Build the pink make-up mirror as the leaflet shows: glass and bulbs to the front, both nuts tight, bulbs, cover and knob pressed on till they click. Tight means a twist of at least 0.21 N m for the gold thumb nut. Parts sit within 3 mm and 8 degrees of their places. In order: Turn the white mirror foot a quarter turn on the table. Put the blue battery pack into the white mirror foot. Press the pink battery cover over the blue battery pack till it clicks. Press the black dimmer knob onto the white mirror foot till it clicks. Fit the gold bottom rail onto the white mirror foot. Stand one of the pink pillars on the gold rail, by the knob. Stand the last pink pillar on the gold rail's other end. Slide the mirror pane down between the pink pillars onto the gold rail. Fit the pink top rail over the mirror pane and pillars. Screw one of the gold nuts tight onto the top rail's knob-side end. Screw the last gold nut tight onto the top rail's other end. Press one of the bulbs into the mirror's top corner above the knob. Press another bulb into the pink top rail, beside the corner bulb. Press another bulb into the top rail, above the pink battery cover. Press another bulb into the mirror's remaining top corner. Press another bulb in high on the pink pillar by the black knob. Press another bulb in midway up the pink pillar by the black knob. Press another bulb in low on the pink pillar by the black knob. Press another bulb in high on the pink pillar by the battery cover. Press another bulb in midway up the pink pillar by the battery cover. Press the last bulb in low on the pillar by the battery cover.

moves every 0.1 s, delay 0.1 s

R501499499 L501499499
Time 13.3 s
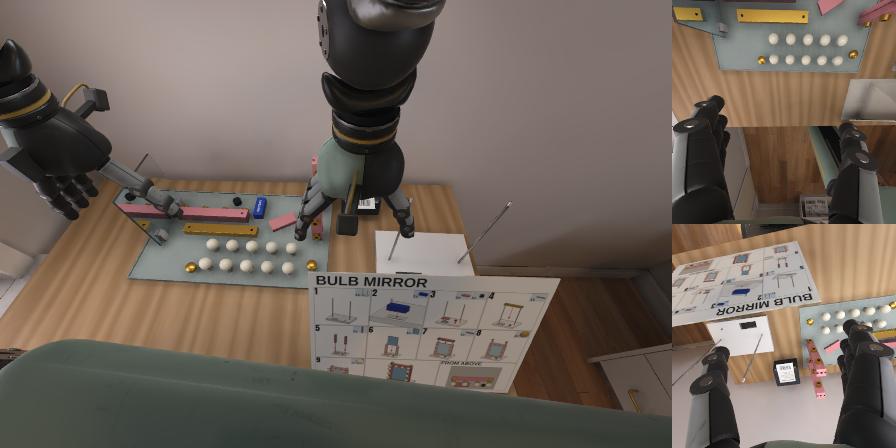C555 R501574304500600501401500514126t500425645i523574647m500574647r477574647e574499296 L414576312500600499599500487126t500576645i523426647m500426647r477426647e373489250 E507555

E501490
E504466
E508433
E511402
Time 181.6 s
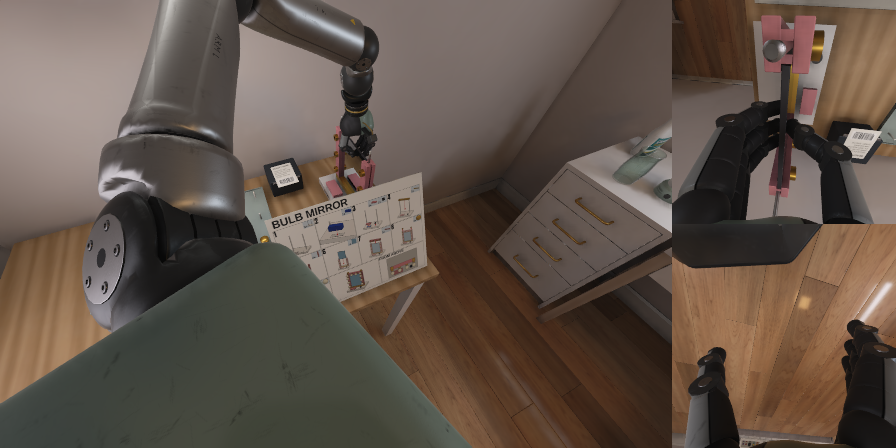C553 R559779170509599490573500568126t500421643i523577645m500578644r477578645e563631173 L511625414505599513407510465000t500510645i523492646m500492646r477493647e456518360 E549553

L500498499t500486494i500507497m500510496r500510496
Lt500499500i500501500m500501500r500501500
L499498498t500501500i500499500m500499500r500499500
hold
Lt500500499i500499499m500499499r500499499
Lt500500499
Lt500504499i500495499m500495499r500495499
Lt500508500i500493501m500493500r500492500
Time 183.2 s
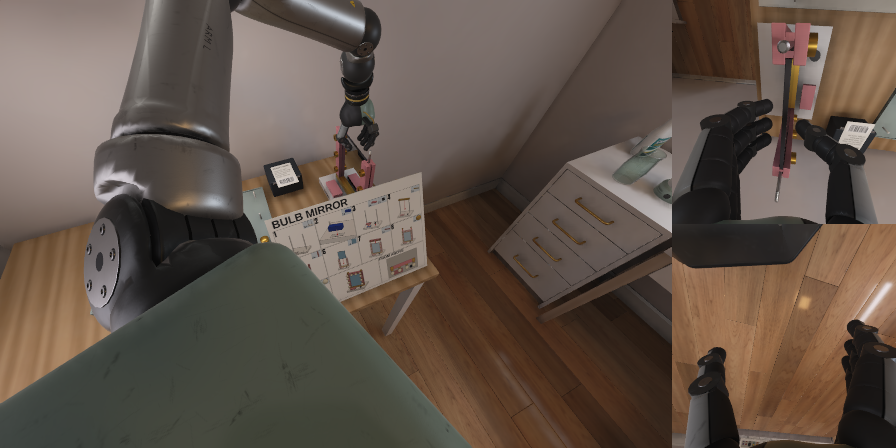C553 R559779170509599490573500568126t500421643i523577645m500578644r477578645e563631173 L510613414505599513407510465033t500526645i523475647m500475647r477475647e454511356 E549553

L450490497474515504500
L438505497469518503500
L438510495470520501500
L438513492472521499500
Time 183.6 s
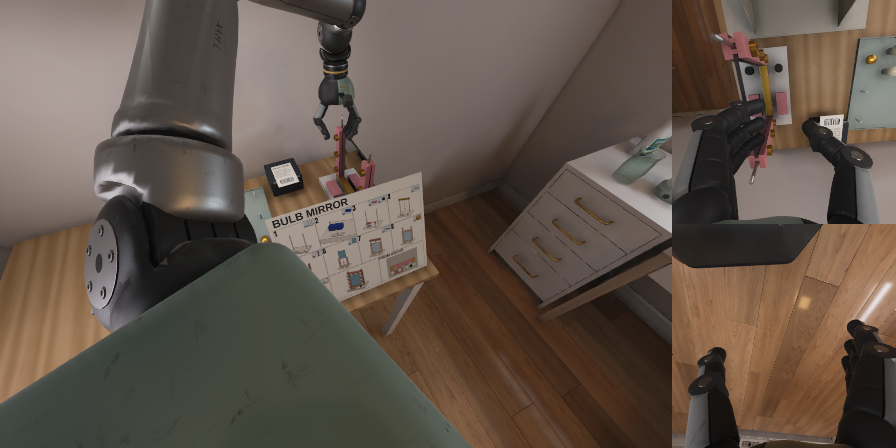C553 R559779171509599490573500568126t500421643i523577645m500578644r477578645e563631173 L493608412501598482402497481043t500531645i523470647m500470647r477470647e460512358 E549553

L439515489475521498500e528536511
L438517486478521496500e506530510
L437520484481520493500e489526509
L437523484486518491500e478522508
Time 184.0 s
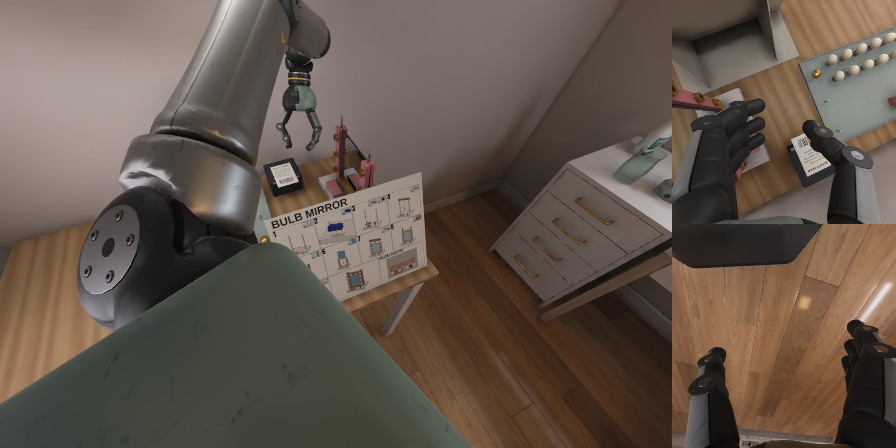C553 R559779170509599490573500568126t500421643i523577645m500578644r477578645e562631173 L466614408493584447401500513043t500531645i523470647m500470647r477470647e469525361 E549553

L439524484491517490500
L441524484495516488500
L441525484498516487500
L441524485501515487500
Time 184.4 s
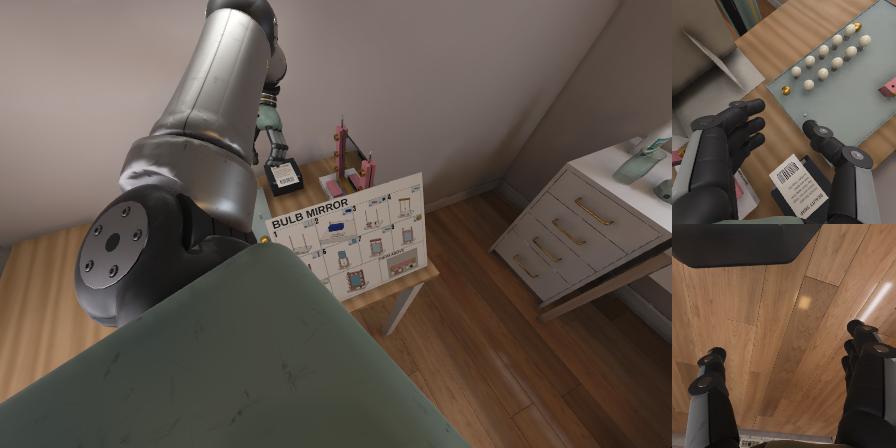C553 R559779170509599490573500568126t500421643i523577645m500578644r477578645e563631173 L439625402490576436409519537043t500531645i523470647m500470647r477470647e459533364 E549553

L440524485504514487500
L441523485507513488500
L441522485509513489500
L441521486511513489500
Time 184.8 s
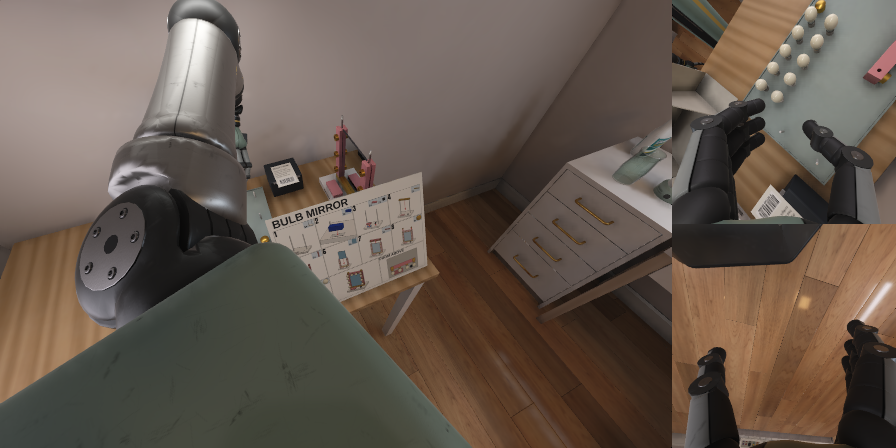C553 R559779170509599490573500568126t500421643i523577645m500578644r477578645e563631173 L410637396493581442427535559043t500531645i523470647m500470647r477470647e441535363 E549553

L440521487513513490500
L438521487515513491500
L438520488515512492500
L438520488516512493500
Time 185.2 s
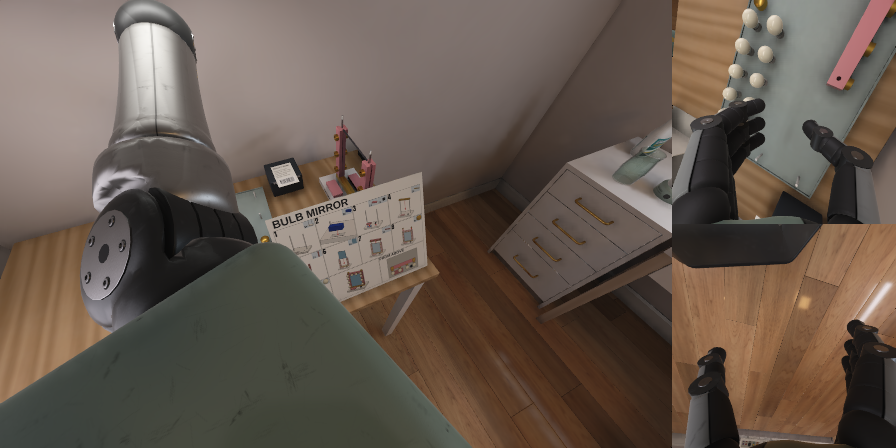C553 R559779170509599490573500568126t500421643i523577645m500578644r477578645e563631173 L387646392496590458443533575043t500531645i523470647m500470647r477470647e428535359 E549553

L438519488518512494500
L440517488518512496500
L444516490517510497500
L457512493514508498500
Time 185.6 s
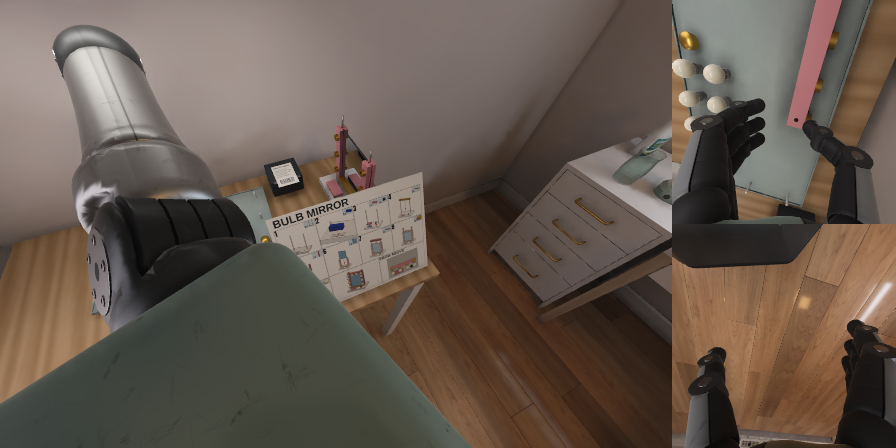C553 R560779170509599490573500568126t500421643i523577645m500578644r477578645e563632173 L357656388500599484463515592043t500531645i523470647m500470647r477470647e406544348 E549553

L472508494510505499500
L486502497505503500500
L496500498502501500500
hold
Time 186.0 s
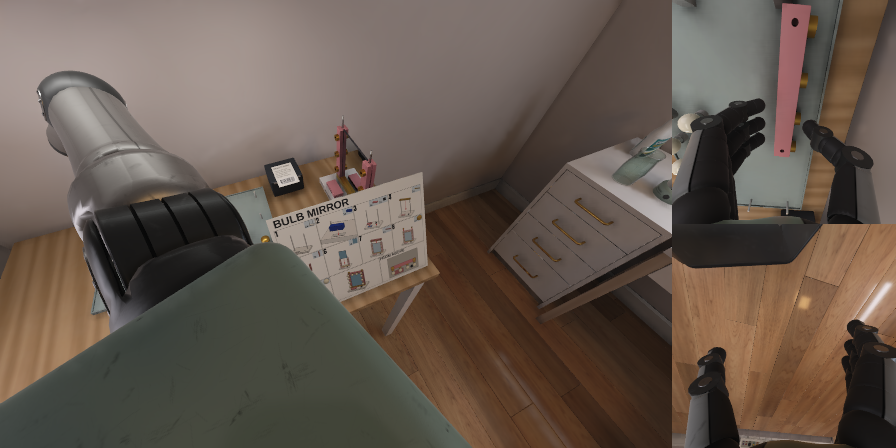C553 R560779170509599490573500568126t500421643i523577645m500578644r477578645e564632173 L347660387502600495470505595043t500531645i523470647m500470647r477470647e401552345 E549553

hold
L496504498
L493510498e490534487
L492515495499500500500e485543479
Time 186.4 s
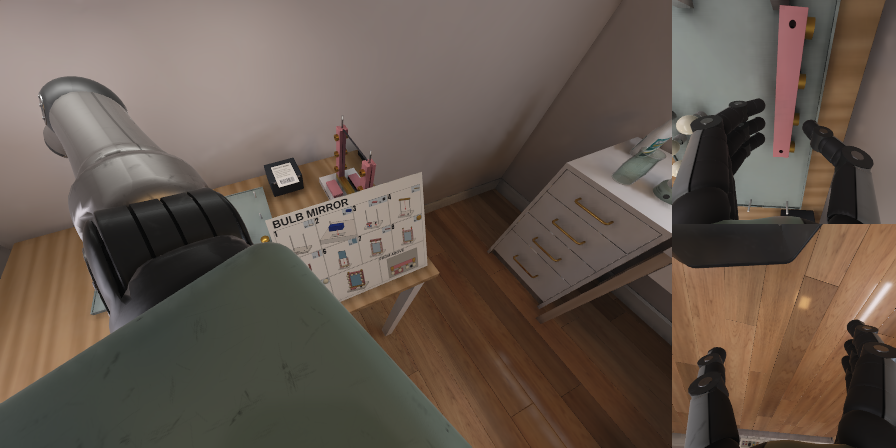C553 R559779170509599490573500568126t500421643i523577645m500578644r477578645e563631173 L345661387501600496470504595043t500531645i523470647m500470647r477470647e400554344 E549553

L492518494e486539476
L492519495e491531480
L497518498e497525487
L500514499e500517493
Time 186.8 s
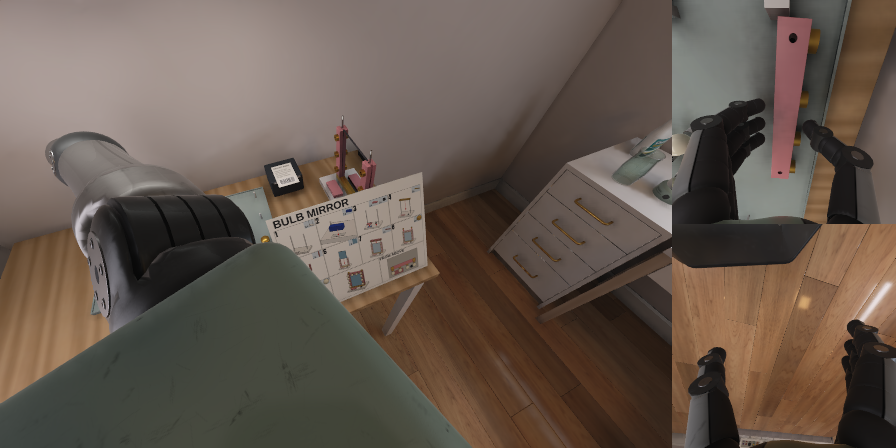C553 R560779170509599490573500568126t500421643i523577645m500578644r477578645e563632173 L342669385501600495470505595043t500531645i523470647m500470647r477470647e395571335 E549553

L501507499e500508497
Le500503499
hold
hold
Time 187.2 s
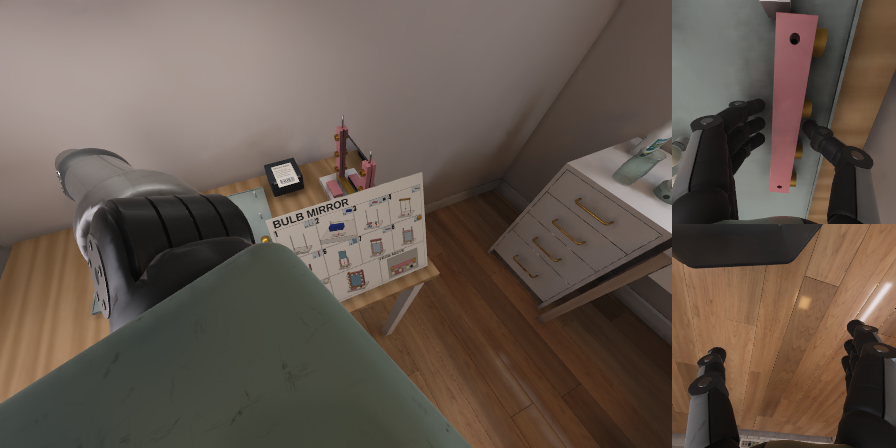C553 R560779170509599490573500568126t500421643i523577645m500578644r477578645e563631173 L342673385502600495470505595043t500531645i523470647m500470647r477470647e395575333 E549553

hold
hold
L502499500
L502499501
hold
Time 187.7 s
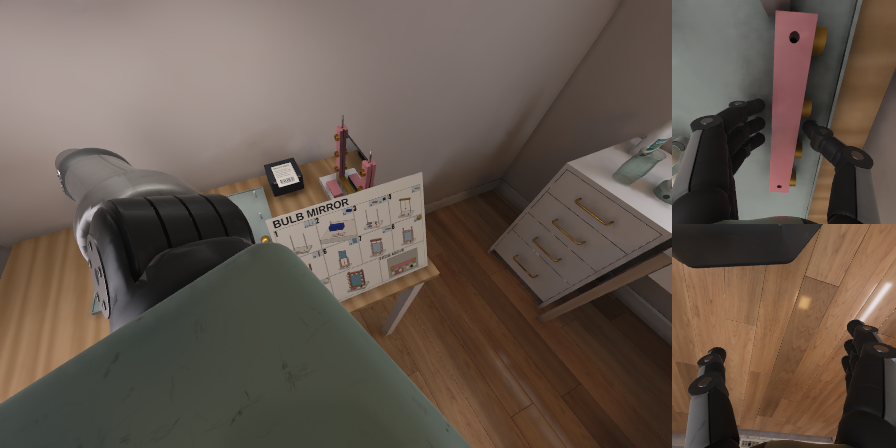C553 R560779170509599490573500568126t500421643i523577645m500578644r477578645e564631173 L342673385501600495470505595043t500531645i523470647m500470647r477470647e395575333 E549553

hold
Lt500499500i500501500m500501500r500501500
Lt500496500i500504500m500504500r500504500
Lt500492500i500508500m500508500r500508500
Lt500490500i500510500m500510500r500510500
Lt500495499i500502500m500502500r500502500
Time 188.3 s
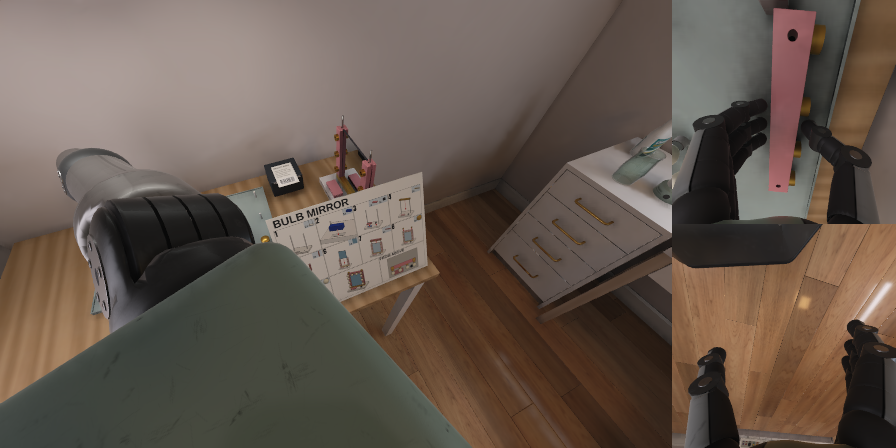C553 R560779170509599490573500568126t500421643i523577645m500578644r477578645e564631173 L342673386501600495470505595036t500528645i523474647m500474647r477474647e395575333 E549553

Lt500499500i500501500m500501500r500501500
Lt500495498i500504499m500504499r500503499
Lt500485495i500509498m500509498r500509498
Lt500475490i500514496m500514496r500514496
Lt500474488i500514495m500514495r500514495
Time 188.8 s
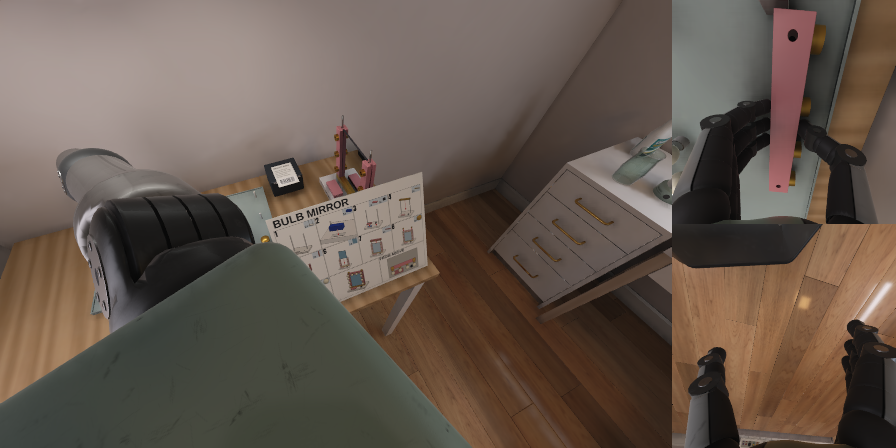C553 R560779170509599490573500568126t500421643i523577645m500578644r477578645e564631173 L342673386501600495470505595026t500523644i523479647m500479647r477479646e395575333 E549553

Lt500475490r500513496
L501492498t500477490i500513496m500513496r500512496
L501484498t500478491i500512496m500512496
L501476499t500479491
